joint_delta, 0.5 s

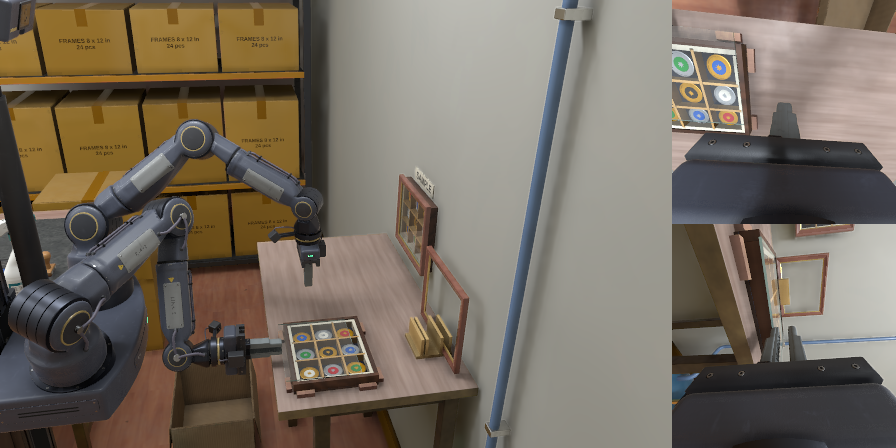R joints -54 96 -32 122 46 -87 118, 486 -80 46, 100 -1 -3, 3 1 100, 12. L joints -11 55 1 69 -23 63 23, 589 111 102, 0 0 -100, 0 100 0, 0. Torso joints 515. Base. Camera 417 -1153 876, 17 89 -43, 98 -18 1

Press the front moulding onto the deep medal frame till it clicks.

R503497482485487520498501 L500499500500500501500500 B500500500
